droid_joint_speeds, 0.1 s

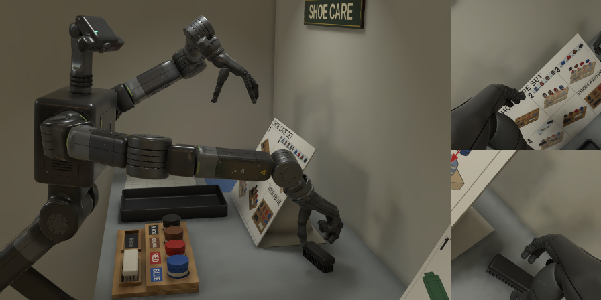R joints 98 42 -102 52 108 -47 -17, 688 -340 66, 0 0 -100, 92 38 0, 54, tips 15 12 124, 24 81 125, 6 82 126, -10 40 66, -21 39 59. L joints 122 18 -75 92 80 -102 72, 481 13 353, 0 0 -100, -100 0 0, 96, tips 15 12 123, 21 -106 124, 4 -106 125, -13 -107 122, -28 -104 102. Torso joints 233. Base. Camera 491 -1529 602, -2 97 -25, 100 2 0

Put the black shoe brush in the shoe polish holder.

[0.00, 0.00, 0.00, 0.00, 0.00, 0.00, 0.00, 0.44, 0.000, 0.000, 0.000, 0.000, 0.000, 0.000, 0.000, 0.000, 0.000, 0.000, 0.000, 0.000, 0.000, 0.000, 0.000, 0.00, 0.00, 0.00, 0.00, 0.00, 0.00, 0.00, 0.00, 0.000, 0.000, 0.000, 0.000, 0.000, 0.000, 0.000, 0.000, 0.000, 0.000, 0.000, 0.000, 0.000, 0.000, 0.000, 0.000, 0.000, 0.000, 0.00]
